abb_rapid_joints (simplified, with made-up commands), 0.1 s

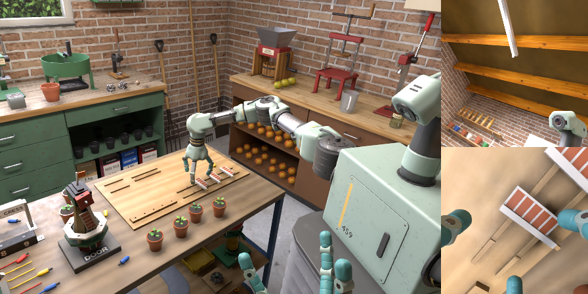R joints 86 91 -106 72 119 -83 -120, 303 -710 71, 1 -2 -100, -56 83 -2, 90, tips 0 -53 146, 46 26 147, -46 26 147. L joints 15 22 -10 135 -30 35 -89, 340 115 475, 5 -56 82, -6 82 57, 142, tips 0 82 147, 71 -41 147, -71 -41 147. Torso joints 401. Base. Camera 557 379 813, -27 -84 -48, -96 28 5
T_ROB_R: MoveAbsJ [86.2,91.4,-105.9,72.1,119.2,-83.1,-119.8], v10, fine, tool0;
T_ROB_R: g_MoveTo 89.8;
T_ROB_R: Set_thumb [0.0,-53.0,146.5];
T_ROB_R: Set_index [46.1,26.5,146.8];
T_ROB_R: Set_middle [-45.5,26.4,146.6];
T_ROB_L: MoveAbsJ [14.7,22.3,-9.6,134.7,-29.6,34.8,-88.8], v10, fine, tool0;
T_ROB_L: g_MoveTo 142.1;
T_ROB_L: Set_thumb [0.0,82.0,146.6];
T_ROB_L: Set_index [71.1,-41.1,146.5];
T_ROB_L: Set_middle [-71.1,-41.0,146.5];
Set_torso [401.0];
Set_base [0.0,0.0,0.0];

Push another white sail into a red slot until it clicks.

T_ROB_R: MoveAbsJ [84.4,89.9,-107.1,65.9,122.9,-81.5,-125.9], v300, fine, tool0;
T_ROB_R: g_MoveTo 90.3;
T_ROB_R: Set_thumb [0.0,-53.2,146.7];
T_ROB_R: Set_index [46.2,26.5,146.7];
T_ROB_R: Set_middle [-46.4,26.2,147.2];
T_ROB_L: MoveAbsJ [14.6,22.2,-9.5,134.7,-29.6,34.9,-88.8], v10, fine, tool0;
